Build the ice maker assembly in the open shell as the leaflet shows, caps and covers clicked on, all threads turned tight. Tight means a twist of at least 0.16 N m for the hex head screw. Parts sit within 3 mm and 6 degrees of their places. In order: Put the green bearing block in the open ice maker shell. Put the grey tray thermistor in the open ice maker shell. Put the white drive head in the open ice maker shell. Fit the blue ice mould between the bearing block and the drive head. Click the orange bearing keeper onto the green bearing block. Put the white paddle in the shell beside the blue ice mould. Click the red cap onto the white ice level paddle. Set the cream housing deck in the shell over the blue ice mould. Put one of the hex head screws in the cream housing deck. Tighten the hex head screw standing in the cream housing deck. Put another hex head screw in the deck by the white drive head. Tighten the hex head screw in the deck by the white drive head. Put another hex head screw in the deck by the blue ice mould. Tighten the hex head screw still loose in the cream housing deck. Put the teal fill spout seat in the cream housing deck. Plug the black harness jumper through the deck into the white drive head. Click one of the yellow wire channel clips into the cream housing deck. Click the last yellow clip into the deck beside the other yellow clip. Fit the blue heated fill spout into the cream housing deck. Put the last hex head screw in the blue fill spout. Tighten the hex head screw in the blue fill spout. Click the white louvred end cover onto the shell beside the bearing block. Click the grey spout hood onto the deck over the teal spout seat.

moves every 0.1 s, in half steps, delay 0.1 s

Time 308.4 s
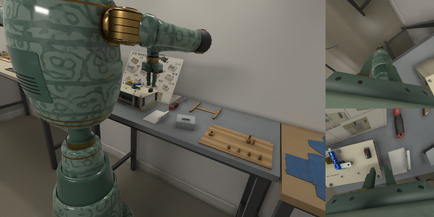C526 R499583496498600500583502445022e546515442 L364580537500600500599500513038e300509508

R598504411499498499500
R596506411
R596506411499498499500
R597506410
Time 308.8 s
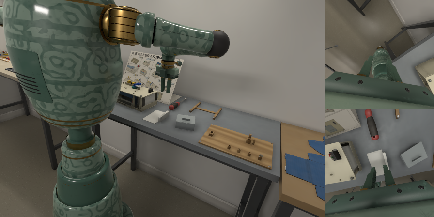C526 R519584478499600500584501446022e552514415 L364580536500600500599500513038e300508508

R598508411499498499500
R596510411
R597508413499498499500
R596510411
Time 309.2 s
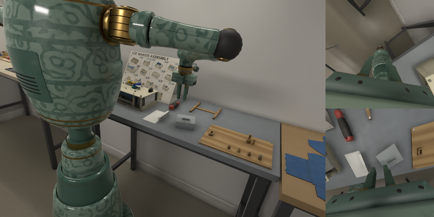C526 R536585462499600500585501447022e550511391 L364580536500600500599500513038e300508508

R594512413500498500500
R594512413
R596512414499498499500
R594514416499498499500
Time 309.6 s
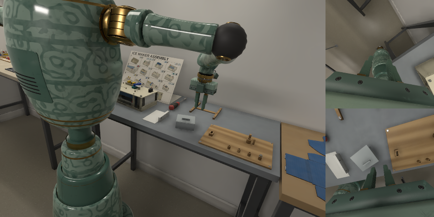C526 R559588442499600500585501448022e544507376 L364580536500600500599500513038e300508508

R594516416
R593518414
R593520414499498499500
R592522416e498506496
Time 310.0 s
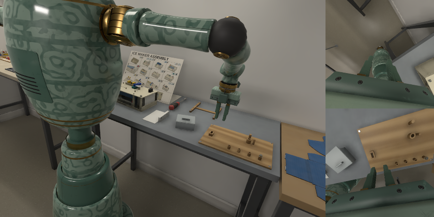C526 R576591426499600500586501448022e541506371 L364580536500600500599500513038e300508508

R589524419500498497500e503510506
R582526426500498497500e506510514
R572526433
R563528444500498500500
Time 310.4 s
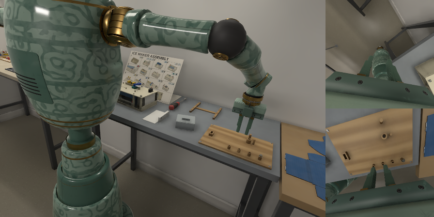C526 R596597408500600500586500450022e543508374 L364580536500600500599500513038e300509508

R555530453500498500500
R544534461
R534536469
R522532482
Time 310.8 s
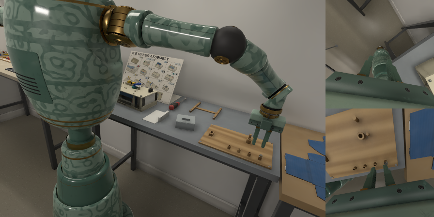C526 R605603400499600500587501450022e546513381 L364580536500600500599500513038e300509508

R510524493499498499500e509510525
R503512500
R501502501
hold
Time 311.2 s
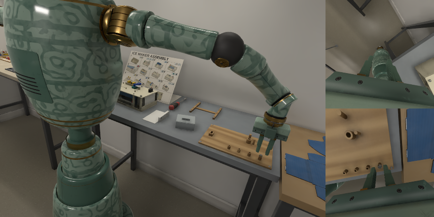C526 R607607398500600500587500451022e547514385 L364580536500600500599500513038e300509508

hold
hold
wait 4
R500508500501502499500
R500516500
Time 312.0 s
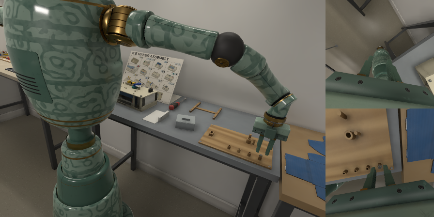C526 R607608398500600500587500450022e547514385 L364580536500600500599500513038e300509508

R499518499500502500500
R500514500501502501500
hold
hold
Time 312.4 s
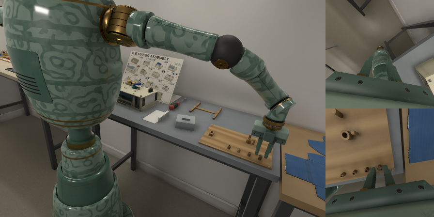C526 R607611398500600501586501449022e548516387 L364580536500600500599500513038e300509508

hold
R497500500500500500489
hold
R500500500
hold
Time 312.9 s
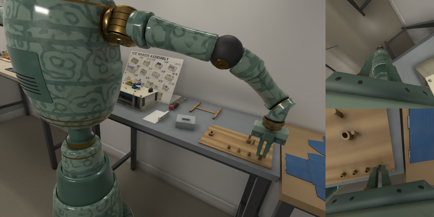C526 R607611398500600501586501449011e548516386 L364580536500600500599500513038e300509508

R500502500
R500506500
R500508500500500500489
hold
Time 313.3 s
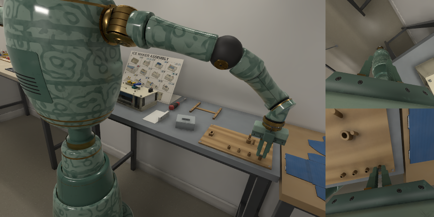C526 R607611398500600501586500449010e548517387 L364580536500600500599500513038e300509508

hold
hold
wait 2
R499494499
R497476500500498500500
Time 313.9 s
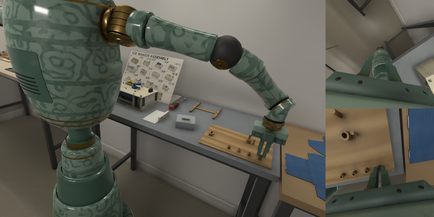C526 R607611398500600501586500449009e548516387 L364580536500600500599500513038e300509508

R488450510500490500500
R474430525500478500500
R448430547500456500500
R426442568500436500500
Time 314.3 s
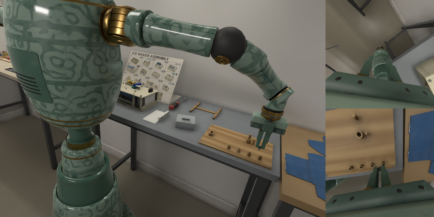C526 R601599403501600501593500464009e544509376 L364580536500600500599500513038e300509508

R410456583501422501500
R404464589500416503500
R400470590500412503500
R399474592500412503500
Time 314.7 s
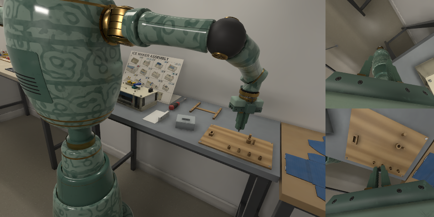C526 R580590423501600501596499530009e540506370 L364580536500600500599500513038e300509508

R399478592500412503500
R399482592499412501500
R399484592499412501500
R399484592500412503500
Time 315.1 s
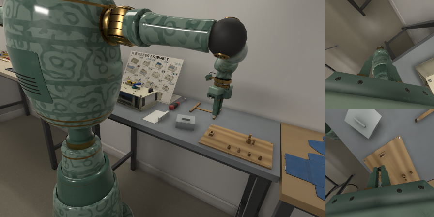C526 R559586442501600500560500580009e543507374 L364580536500600500599500513038e300509508

R399486592500412503500
R402488592501412501500e531516575
R402488592501414501500e530510588
R402488592500414500500e528512599
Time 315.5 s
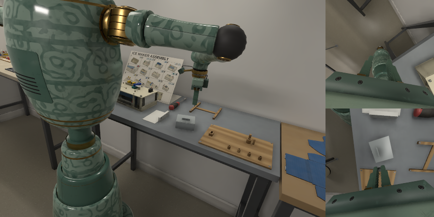C526 R539583461500600500500500600009e549510389 L364580536500600500599500513038e300509508

R397490590499412501500e521516615
R397492590499412501500
R399492592501412501500
R400494590501414501500
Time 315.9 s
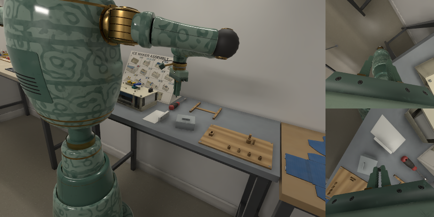C526 R520582478500600500447501585009e552513415 L364580537500600500599500513038e300509508

R402494592501414501500
R402496592501414501500
R402498589500414500500
R404500586500416500500
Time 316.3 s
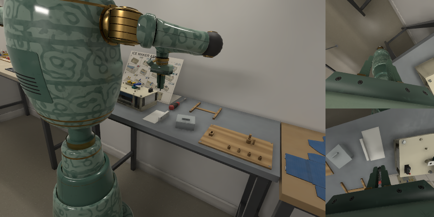C526 R497581499501600499404501530009e545517442 L364580537500600500599500513038e300509508

R411502581501422501500
R419504575501430501500
R429506565501438501500
R439506558501446501500
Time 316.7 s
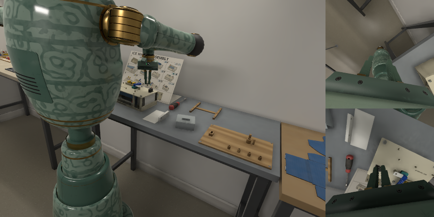C526 R482582512500600499401500485009e532521462 L364580537500600500599500513038e300509508

R451510547501456501500
R460512537501464501500
R474514525501476501500
R486512515500486500500
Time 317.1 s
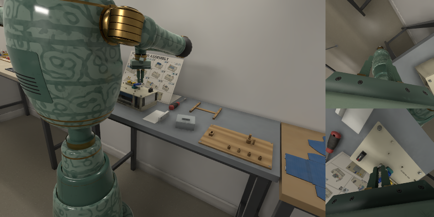C526 R473584521500600500409500459009e524525469 L364580537500600500599500513038e300509508

R495508506
hold
hold
hold
hold
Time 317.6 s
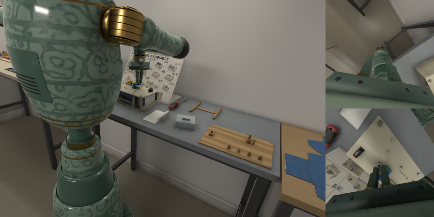C526 R473585521500600499410500457009e522525470 L364580537500600500599500513038e300509508

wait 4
R503504500501500501500
R504510498
R504512498
R501510499
hold
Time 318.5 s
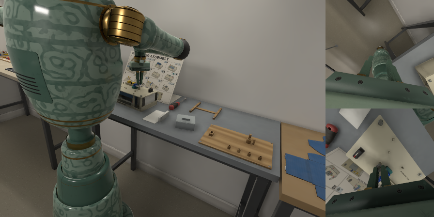C526 R473587521499600500410499457009e523527469 L364580536500600500599500513038e300509508

R499502499
R499502499
R499504499
R500504500
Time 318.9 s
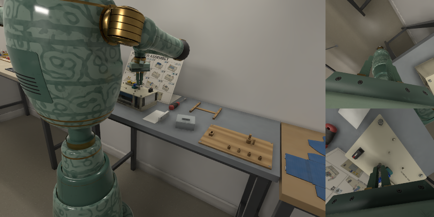C526 R473588521499600500410499457009e523528469 L364580537500600500599500513038e300509508

R500504500
hold
R500502500
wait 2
R500502500501548501500
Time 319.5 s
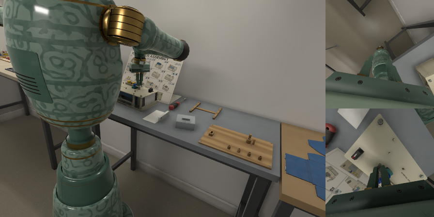C526 R473589521499600500410500457009e523528469 L364580536500600500599500513038e300509508

R500502500501598501500
R500502500500620500500
R500502500500622500500
R500502500500622500500
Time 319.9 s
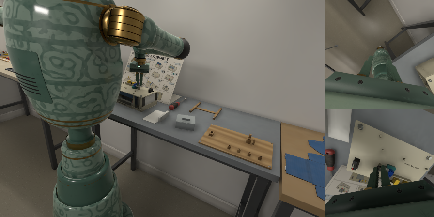C526 R473589521499600501405499531009e523524470 L364580536500600500599500513038e300509508

R501502499500622500500
R501502499500622500500
R503502500500620500500
R503502500500620500500
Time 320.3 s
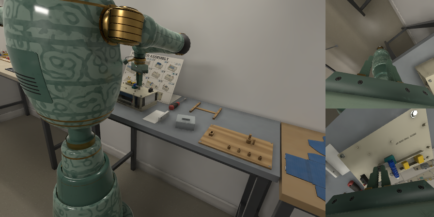C526 R473589521499600501453499588009e523520471 L364580537500600500599500513038e300509508

R503502500500622500500
R504502498500622500500
R503500497500620500500
R503500497500620500500
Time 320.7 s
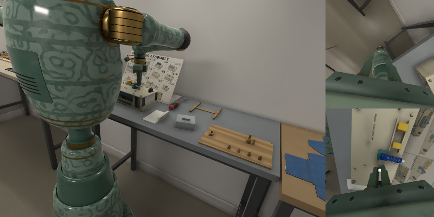C526 R473589522499600501537500593009e523515473 L364580537500600500599500513038e300509508

R503500497500622500500
R503500497500622500500e492468509
R503500497500622500500
R503500497500620500500
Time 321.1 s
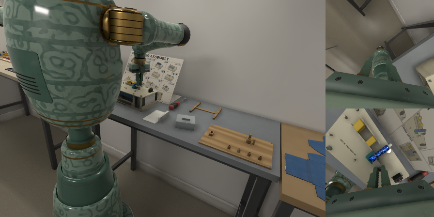C526 R473589522499600501595500532009e521509474 L364580537500600500599500513038e300508508

R503500497500620500500
R503500497500620500500
R503500497500622500500
R503500497500622500500
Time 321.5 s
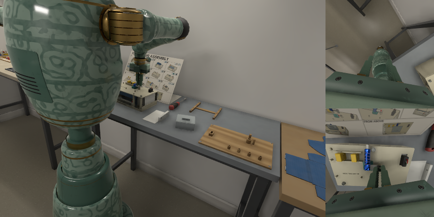C526 R473589522499600501586501448009e519503475 L364580537500600500599500513038e300508508

R503500497501612501500
R503500497500572500500
hold
hold
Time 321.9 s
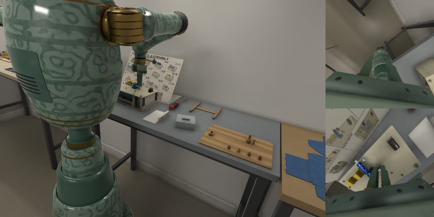C526 R473589522499600500537501407009e518500476 L364580537500600500599500513038e300508508

R503500497500500500500
hold
R503500497500500500510
hold
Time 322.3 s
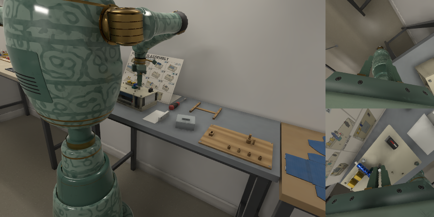C526 R473589522499600501536501407009e518500476 L364580537500600500599500513038e300508508

hold
hold
R497498500500490500500
R497498500501450499500
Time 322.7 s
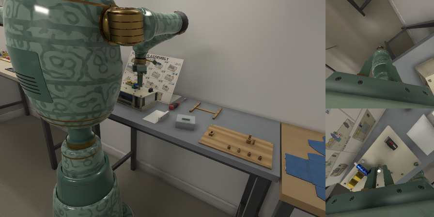C526 R473589521499600501538501408019e518500476 L364580537500600500599500513038e300508508

R500498500501408499500
R501500499499384499500
R501500499499380499500
R499500499500378500500
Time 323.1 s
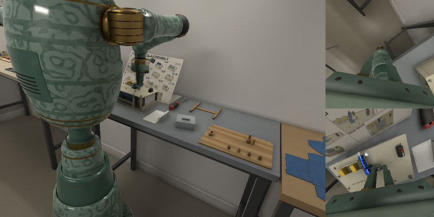C526 R473589521500600500591501458019e520505475 L364580537500600500599500513038e300508508

R499500499500378500500
R500500500500378500500
R500500500500378500500
R500498500501380499500
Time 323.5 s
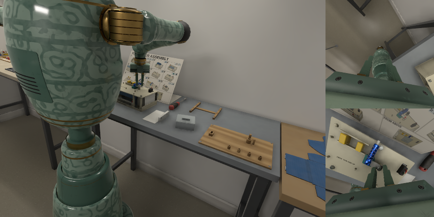C526 R473589521499600501590501543019e522511473 L364580537500600500599500513038e300508508

R499498499500380497500
R499500499500378497500
R500500500500378500500
R501500499500378500500
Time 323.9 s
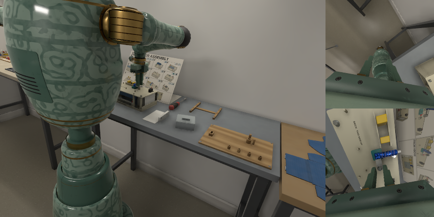C526 R473589521499600501525500597019e523516472 L364580537500600500599500513038e300508508

R500500500500378500500
R499498499501380499500
R499498499501380499500
R499498499500378500500
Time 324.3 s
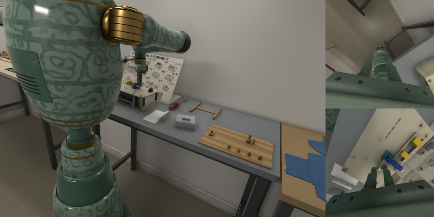C526 R473589521499600501442499582019e523521471 L364580537500600500599500513038e300508508

R500500500499378499500
R500500500500380500500
R499500499500380500500
R500500500501378499500
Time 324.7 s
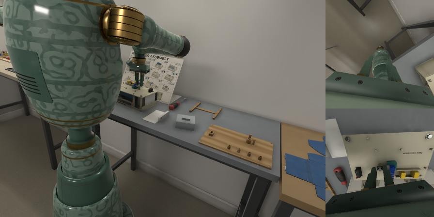C526 R473589521499600500400499508019e523526470 L364580537500600500599500513038e300508508

R500498500501378499500
R499500499500378500500
R499500499500386500481
R500500500500428500500
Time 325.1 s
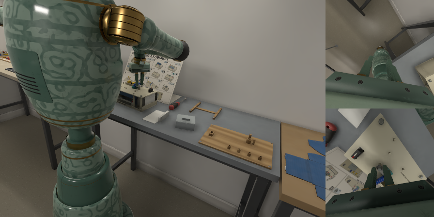C526 R473589521500600501429500430009e522530468 L364580537500600500599500513038e300508508

R499498499500472500500
hold
R499498499500508500500
R499498499500550500500
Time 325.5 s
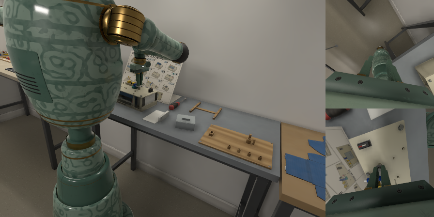C526 R473589521500600501436500423009e522530468 L364580537500600500599500513038e300508508

R500498500500594500500
R501500499501616501500
R501500499501620501500
R501500499500620500500
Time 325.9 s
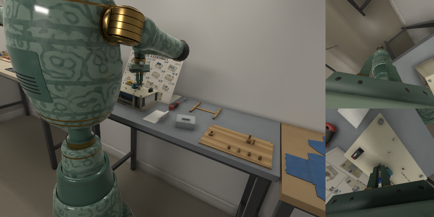C526 R473589521499600501401499487009e523527469 L364580537500600500599500513038e300508508

R501500499499622501500
R501500499500622500500
R501500499500622500500
R501500499500620500500
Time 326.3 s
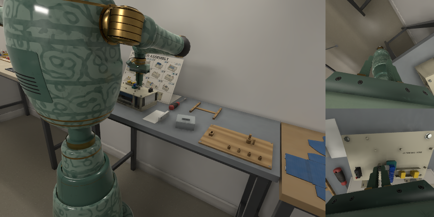C526 R473589521499600501426499568009e523522470 L364580537500600500599500513038e300508508

R501500499500620500500
R501500499500622500500
R501500499500622500500
R501500499500622500500
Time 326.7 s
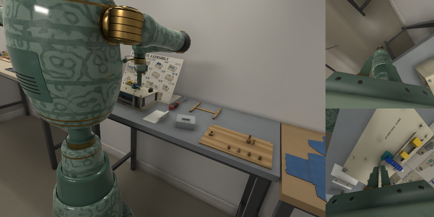C526 R473589521500600501504499600009e523517472 L364580537500600500599500513038e300508508

R501500499500620500500
R501500499500620500500
R501500499501622501500
R501500499501622501500e496468507
